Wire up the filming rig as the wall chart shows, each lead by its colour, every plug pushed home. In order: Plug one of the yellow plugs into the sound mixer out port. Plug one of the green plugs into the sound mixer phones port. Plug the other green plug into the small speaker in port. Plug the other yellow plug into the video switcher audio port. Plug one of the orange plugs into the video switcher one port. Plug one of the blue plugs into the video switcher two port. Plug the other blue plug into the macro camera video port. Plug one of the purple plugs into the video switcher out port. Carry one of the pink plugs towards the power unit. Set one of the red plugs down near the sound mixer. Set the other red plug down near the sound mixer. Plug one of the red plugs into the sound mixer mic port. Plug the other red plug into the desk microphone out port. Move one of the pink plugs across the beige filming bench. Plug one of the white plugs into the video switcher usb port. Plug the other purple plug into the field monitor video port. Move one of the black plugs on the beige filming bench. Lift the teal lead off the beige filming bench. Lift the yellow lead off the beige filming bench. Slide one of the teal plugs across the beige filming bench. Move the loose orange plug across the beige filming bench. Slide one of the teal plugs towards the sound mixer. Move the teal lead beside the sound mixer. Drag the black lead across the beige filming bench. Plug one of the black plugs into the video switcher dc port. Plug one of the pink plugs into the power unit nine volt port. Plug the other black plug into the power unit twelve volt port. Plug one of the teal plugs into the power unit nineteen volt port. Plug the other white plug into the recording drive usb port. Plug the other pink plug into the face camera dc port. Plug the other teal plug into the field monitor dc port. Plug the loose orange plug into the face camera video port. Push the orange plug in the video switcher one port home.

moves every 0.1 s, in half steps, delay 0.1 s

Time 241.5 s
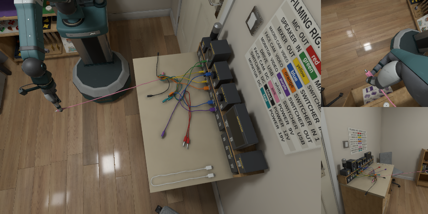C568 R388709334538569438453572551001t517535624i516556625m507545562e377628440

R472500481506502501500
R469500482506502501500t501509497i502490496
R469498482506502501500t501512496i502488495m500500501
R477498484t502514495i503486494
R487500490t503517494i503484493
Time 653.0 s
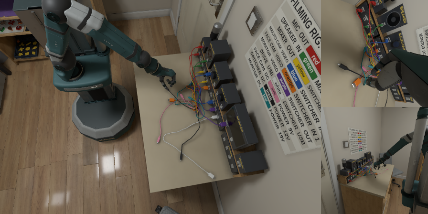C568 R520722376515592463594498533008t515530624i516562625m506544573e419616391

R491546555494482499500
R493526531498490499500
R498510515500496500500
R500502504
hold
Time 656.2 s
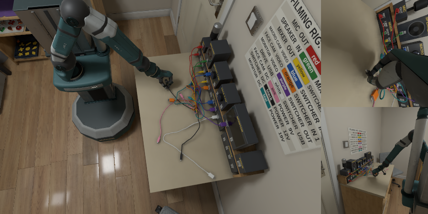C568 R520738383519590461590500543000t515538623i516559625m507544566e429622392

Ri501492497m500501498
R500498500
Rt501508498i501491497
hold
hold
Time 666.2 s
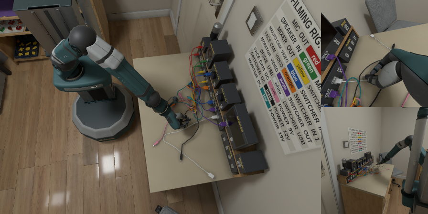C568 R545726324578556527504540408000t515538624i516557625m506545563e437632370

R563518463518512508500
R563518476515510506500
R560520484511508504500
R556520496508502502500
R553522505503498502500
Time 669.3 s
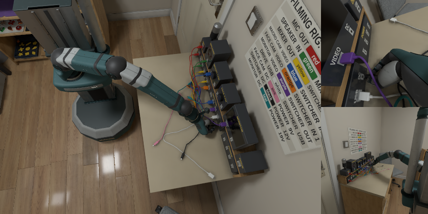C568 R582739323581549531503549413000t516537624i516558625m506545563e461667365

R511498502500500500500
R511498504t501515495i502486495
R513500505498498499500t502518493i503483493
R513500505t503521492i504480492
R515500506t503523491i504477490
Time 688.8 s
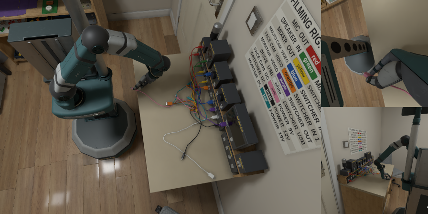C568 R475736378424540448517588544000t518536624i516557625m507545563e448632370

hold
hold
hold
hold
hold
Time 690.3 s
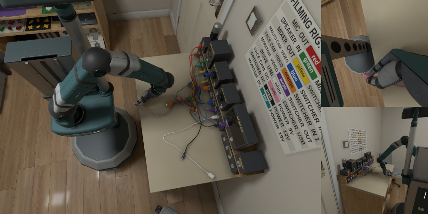C568 R479736352424540449517588544000t516535624i517557625m507545563e452632347

hold
hold
hold
hold
Rt502510496
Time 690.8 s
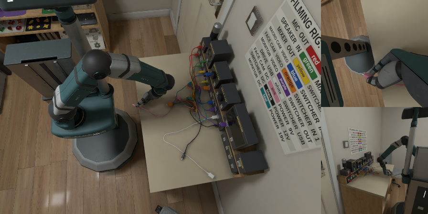C568 R479736351424540449517588544000t515535624i517556625m507545563e452632344

hold
hold
hold
hold
hold
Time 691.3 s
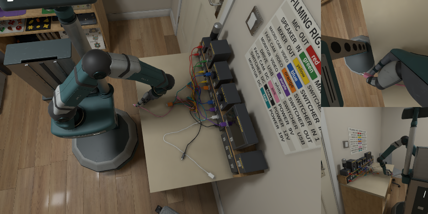C568 R479736352424540448517588544000t516535624i517556625m507545563e452632344

R513488478495518493500
R527476453493538484500
R541464426488558477500
R550456414485572470500
R555450407483578469500t502513496i501487495
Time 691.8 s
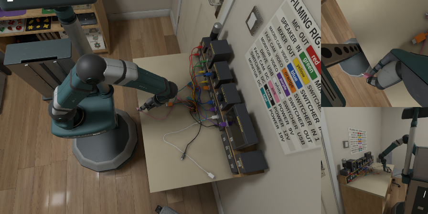C568 R485731341417547471539587529000t516535624i517556625m507545563e450628337

R555452407483580469500t502515495i502484494
R557462411483582469500t503517494i503482493
R563474412483582469500t503520493i504480492
R567484414485582470500t502522492i504478490
R570488416485584470500t502523491i505477489
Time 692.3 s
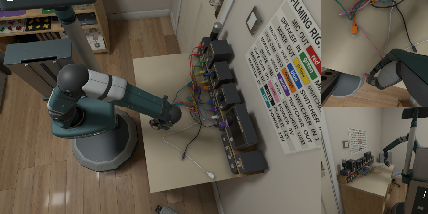C568 R501722318430568521564573476000t516536624i516556625m507545563e442622323

R569492418488582470500t502523491i505476489
R569494418490578469500
R572500421493574468500
R575506431495568469500
R580514447498556471500
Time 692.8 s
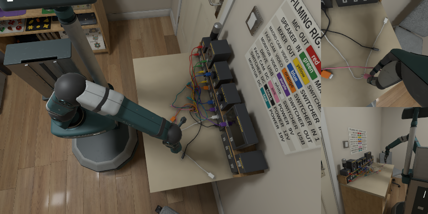C568 R521722298477584549546554430000t514536624i516556625m507545563e441623316

R585522462499544474500
R584528471501536475500
R582528474501534475500
R580528478502530476500
R582526483503528479500
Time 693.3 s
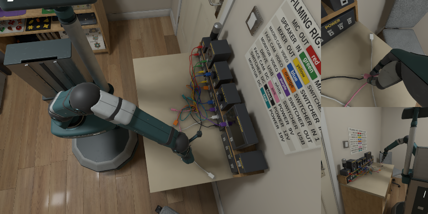C568 R544727289514585551528546416000t514536624i516556625m507545563e449629311

R585528489504524481500
R584526496504518481500
R572524503502512485500
R560518508502508489500
R552516507502506492500
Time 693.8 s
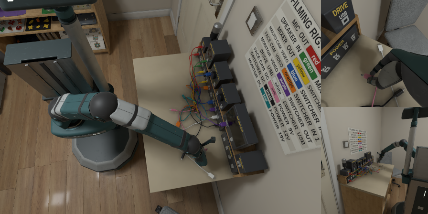C568 R565734288534579550520546413000t514536624i516556625m507545563e460640309

R544514505502504492500
R526508503
hold
R499498502499500497500t503517494i503483493
R500500500t502510497i502489496
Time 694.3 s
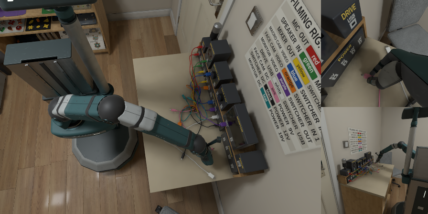C568 R572736288538578550520546413000t514536624i516556625m507545563e466647309

R500500500
Rt502511497
hold
hold
hold
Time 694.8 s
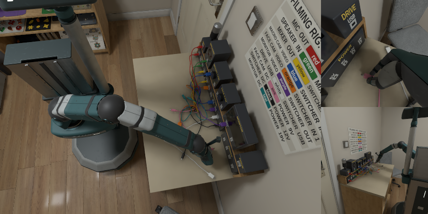C568 R572736288539577550520546413000t514535624i516556625m507545563e465646309

hold
hold
hold
hold
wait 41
R517502503
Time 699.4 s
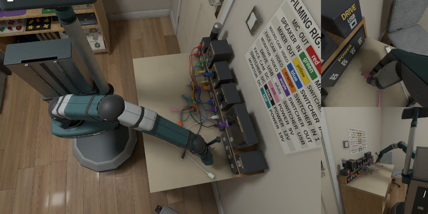C568 R572736288539577550520546413000t514535624i516556625m507545563e465646309

R535506504
R546510504500498500500
R546508504500498500500t503515495i502487495
R542506504500498500500t503517494i503485494
R536506502500498500500t503520493i503483493
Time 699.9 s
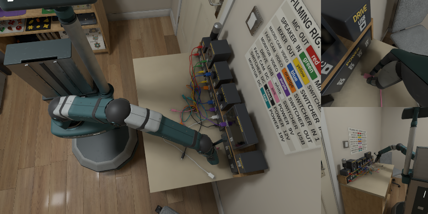C568 R580737289538577551521546414000t514535624i516556625m507545563e471655309

R520504502t503522491i503480491
Rt503523491i503478490
R500498500t503521492i502479491
Rt504513495i499486494
Rt505510497i501489496
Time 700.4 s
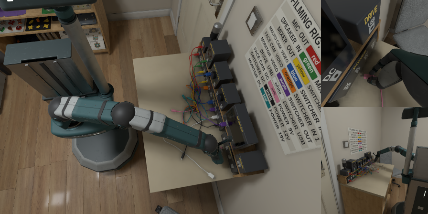C568 R585738290537577551522546414000t513537624i517556626m507545563e474661309

hold
Ri501489496
Rt502512496
hold
hold
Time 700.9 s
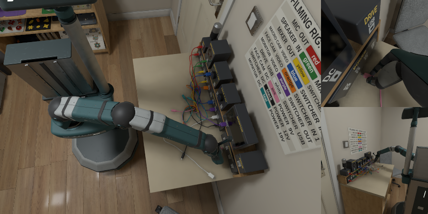C568 R585738290538577551522546414000t516535624i516556626m507545563e474661309

hold
hold
R503500502503506495500
R506502501505512491500
R506504501506516490500
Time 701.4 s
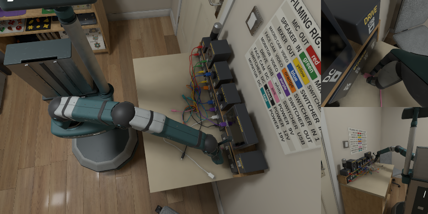C568 R586738290539577551521546414000t515536624i516556626m507545563e474660309

R506504501506514490500
R506502501504510493500t501511496
R509502501
R509502501500500500500
R509500501
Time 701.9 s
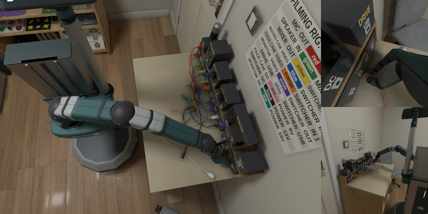C568 R588739290549572550515549414000t515535624i516556626m507545563e473660310

R506498501
Rt501514496i502486495
Rt502516495i503484494
Rt502518493i503481492
Rt503520492i504479490
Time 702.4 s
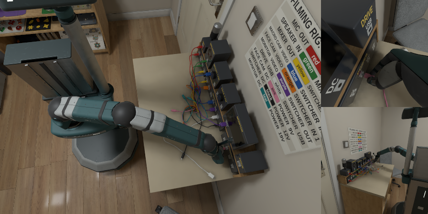C568 R589739290549572550516549414000t514536624i516557626m507545563e474661310

Rt503522491i504476489
Rt504523491i505475489
hold
hold
hold
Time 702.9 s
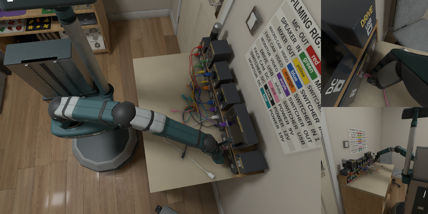C568 R589739290549572550516549414000t514537624i516556626m507545563e474661310

hold
R498500499
R494500499
R491500499t503520492i504478490
R488498500t502513495i503486494
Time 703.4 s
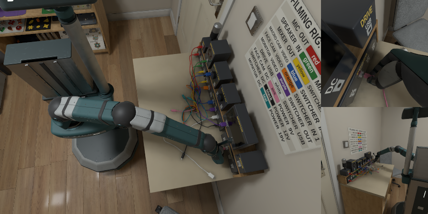C568 R589739290549572550516549414000t515536624i516556626m507545563e474661310

R488498500t501510497i502489496
R491500499
hold
hold
R500498500
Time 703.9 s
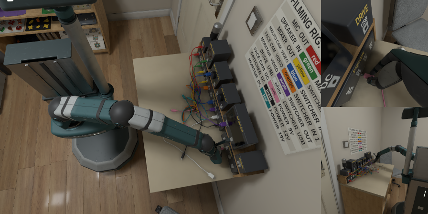C568 R586739290549572549516549414000t514535624i517556626m507545563e473658310

hold
hold
R502498501503506502500
R502496501508510507500
R503496499509512508500
R503496499509512508500
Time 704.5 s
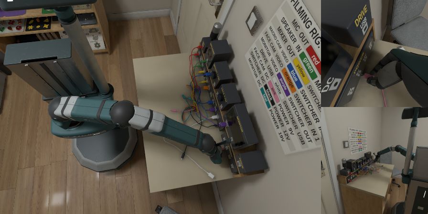C568 R587738290549572550512551415000t514535624i517556626m507545563e473659310

R506498501
R508500502
R511502502
R511498502
hold
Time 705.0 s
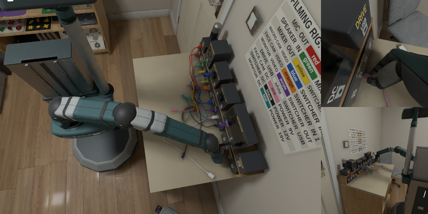C568 R588738290549571550505555416000t514536624i517556626m507545563e475663310

Rt503514496i502486495
Rt503516494i502484493
Rt504518493i503481492
Rt504520492i504479491
Rt504522491i504477490
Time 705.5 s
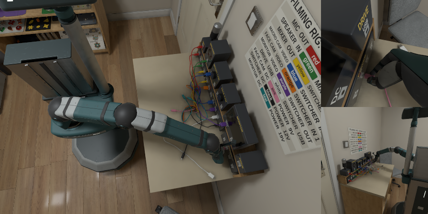C568 R589738290549571550505555416000t514536624i516556626m507545563e475664310

Rt504523491i504476489
hold
hold
R507500504
R510498506500498500500t505527488i504471485
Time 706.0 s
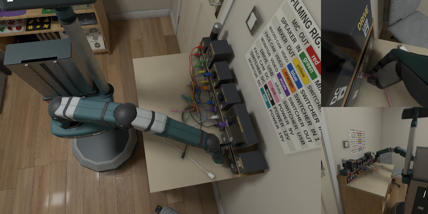C568 R589738290549571550505555416000t514537624i518557626m507545563e475664310

R514498508t506528487i505470484
R516498509
R517498510i506470484
R517500510
R515500511
